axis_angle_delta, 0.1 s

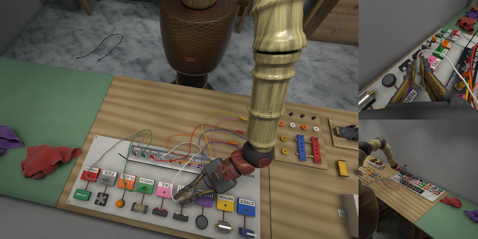R 820 74 71, 55 -67 -50, -77 -63 0, 10. Base. Camera 817 70 680, -41 -9 -91, -18 98 -1

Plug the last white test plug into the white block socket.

position: 0.0 0.1 -0.7; rotation: 0.20 -0.61 0.77 0.1; gripper: 0.0
